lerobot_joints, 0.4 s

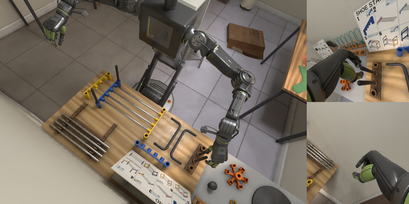R joints 41 80 -19 119 66 -58 26, 498 -359 403, 42 0 -91, 89 18 42, 7, tips 15 31 125, 16 63 125, 6 43 74, -10 40 66, -22 39 59. L joints 34 79 -31 84 61 -60 35, 485 588 215, 0 -1 -100, -87 -50 0, 28, tips 15 -25 125, 24 -68 126, 6 -68 126, -10 -40 66, -22 -39 59. Torso joints 454. Base. Camera 793 339 1037, -43 -17 -89, -55 83 11
{"right_j1.pos": 41.3, "right_j2.pos": 80.4, "right_j3.pos": -18.8, "right_j4.pos": 119.2, "right_j5.pos": 65.7, "right_j6.pos": -58.3, "right_j7.pos": 25.8, "right_grip.pos": 7, "right_thumb_x.pos": 14.9, "right_thumb_y.pos": 30.8, "right_thumb_z.pos": 124.5, "right_index_x.pos": 15.6, "right_index_y.pos": 62.5, "right_index_z.pos": 125.2, "right_middle_x.pos": 6.4, "right_middle_y.pos": 43.3, "right_middle_z.pos": 74.1, "right_ring_x.pos": -9.5, "right_ring_y.pos": 40.2, "right_ring_z.pos": 66.1, "right_little_x.pos": -21.5, "right_little_y.pos": 38.8, "right_little_z.pos": 59.4, "left_j1.pos": 33.6, "left_j2.pos": 79.2, "left_j3.pos": -31.1, "left_j4.pos": 84.1, "left_j5.pos": 60.9, "left_j6.pos": -60.2, "left_j7.pos": 34.8, "left_grip.pos": 29, "left_thumb_x.pos": 14.6, "left_thumb_y.pos": -25.2, "left_thumb_z.pos": 124.6, "left_index_x.pos": 23.8, "left_index_y.pos": -68.4, "left_index_z.pos": 125.9, "left_middle_x.pos": 5.8, "left_middle_y.pos": -68.4, "left_middle_z.pos": 125.6, "left_ring_x.pos": -9.8, "left_ring_y.pos": -39.9, "left_ring_z.pos": 66.0, "left_little_x.pos": -21.6, "left_little_y.pos": -38.7, "left_little_z.pos": 59.3, "t1.pos": 454.0, "forward.pos": 0.0, "left.pos": 0.0, "turn_left.pos": 0.0}

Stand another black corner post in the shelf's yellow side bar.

{"right_j1.pos": 41.2, "right_j2.pos": 80.5, "right_j3.pos": -18.8, "right_j4.pos": 119.2, "right_j5.pos": 65.8, "right_j6.pos": -58.2, "right_j7.pos": 25.9, "right_grip.pos": 7, "right_thumb_x.pos": 15.6, "right_thumb_y.pos": 31.2, "right_thumb_z.pos": 123.8, "right_index_x.pos": 15.5, "right_index_y.pos": 62.6, "right_index_z.pos": 125.2, "right_middle_x.pos": 6.3, "right_middle_y.pos": 43.3, "right_middle_z.pos": 74.2, "right_ring_x.pos": -9.5, "right_ring_y.pos": 40.2, "right_ring_z.pos": 66.2, "right_little_x.pos": -21.3, "right_little_y.pos": 38.8, "right_little_z.pos": 59.1, "left_j1.pos": 30.9, "left_j2.pos": 78.3, "left_j3.pos": -32.0, "left_j4.pos": 83.4, "left_j5.pos": 59.6, "left_j6.pos": -56.7, "left_j7.pos": 36.1, "left_grip.pos": 30, "left_thumb_x.pos": 14.7, "left_thumb_y.pos": -25.3, "left_thumb_z.pos": 124.7, "left_index_x.pos": 23.9, "left_index_y.pos": -68.4, "left_index_z.pos": 125.9, "left_middle_x.pos": 5.8, "left_middle_y.pos": -68.4, "left_middle_z.pos": 125.7, "left_ring_x.pos": -9.9, "left_ring_y.pos": -39.8, "left_ring_z.pos": 66.1, "left_little_x.pos": -21.4, "left_little_y.pos": -38.7, "left_little_z.pos": 59.3, "t1.pos": 454.0, "forward.pos": 0.0, "left.pos": 0.0, "turn_left.pos": 0.0}
